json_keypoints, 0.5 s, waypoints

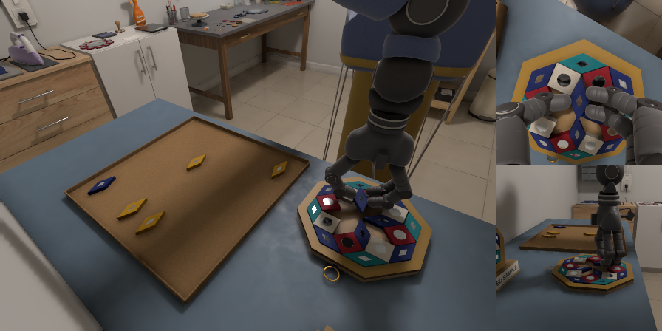R 659 -10 35, 0 -1 -100, -21 98 -1, 20, tips 0 -23 159, 15 18 160, -15 20 161. Camera 1104 -26 461, -67 -38 -64, -46 89 -5
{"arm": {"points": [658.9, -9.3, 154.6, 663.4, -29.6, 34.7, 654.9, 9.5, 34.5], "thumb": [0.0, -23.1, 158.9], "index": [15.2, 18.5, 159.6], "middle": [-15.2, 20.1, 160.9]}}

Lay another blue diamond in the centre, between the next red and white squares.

{"arm": {"points": [659.5, -8.4, 153.1, 662.7, -20.9, 33.2, 657.4, 3.4, 33.1], "thumb": [0.0, -19.1, 156.9], "index": [15.2, 16.5, 158.5], "middle": [-15.2, 15.1, 158.1]}}
